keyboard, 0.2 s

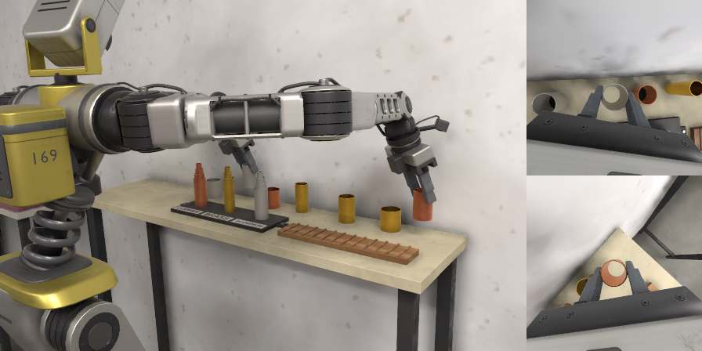R 340 291 1021, 36 93 11, 29 0 -96, 41. L -53 289 1366, 37 89 27, 59 0 -81, 40. Base. Camera 393, -1 22 97, 100 4 0

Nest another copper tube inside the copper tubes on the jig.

R> r7 x10 L> r6 x10
